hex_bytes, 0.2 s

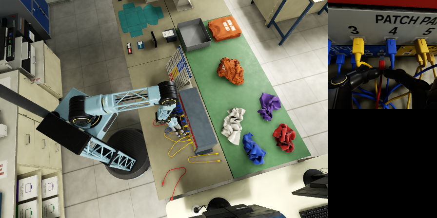R 70 1611 498, 60 80 7, 18 -5 -98, 6, tips 0 -17 158, 30 130 152, 0 12 160, -30 126 156. Camera 1659, -5 93 37, 100 5 0

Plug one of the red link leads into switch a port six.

8277FC822800800800FFF800800800800800800800800800800800800
